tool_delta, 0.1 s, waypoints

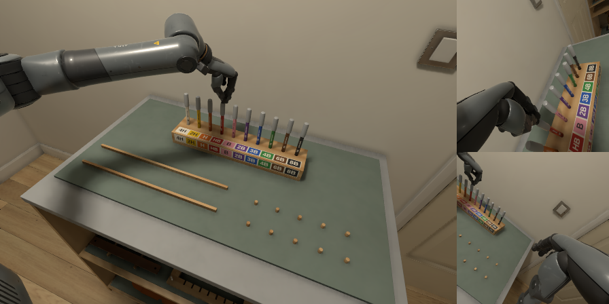R 347 230 168, 0 100 0, 33 0 94, 96, tips 17 -13 122, 29 106 123, 6 107 125, -18 107 121. L 1 371 625, 1 100 6, -84 4 -55, 0, tips 15 -49 120, 24 -52 125, 6 -51 124, -14 -44 56. Base. Camera 562, 3 69 73, 100 -4 0

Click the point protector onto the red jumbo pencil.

R500500500 L498503522499499500500t502496497i500507498m500505498r500499499 B500500500
